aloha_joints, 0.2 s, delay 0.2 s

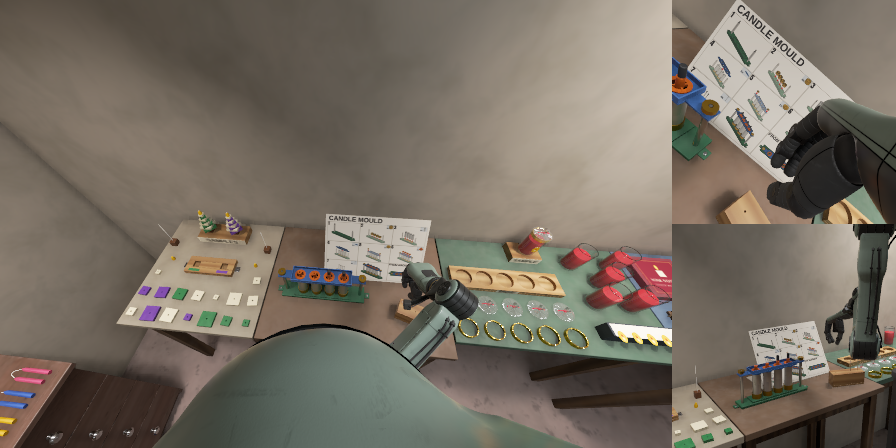R joints 60 2 117 29 -93 -43, 393 -314 236, 1 1 -100, 99 -13 1, 17, tips 19 38 149, 31 74 150, 8 74 150, -13 48 80. Torso joints 824. Base. Camera 105 -13 998, 62 -11 -78, -17 -99 0
[1.043, 0.034, 2.041, 0.508, -1.631, -0.757, 0.15, 0.019, 0.038, 0.149, 0.031, 0.074, 0.150, 0.008, 0.074, 0.150, -0.013, 0.048, 0.080, 0.824, 0.000, 0.000, 0.000]

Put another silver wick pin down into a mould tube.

[1.207, 0.143, 1.875, 0.562, -1.656, -0.916, 0.15, 0.019, 0.038, 0.149, 0.031, 0.074, 0.150, 0.008, 0.075, 0.150, -0.013, 0.048, 0.079, 0.824, 0.000, 0.000, 0.000]
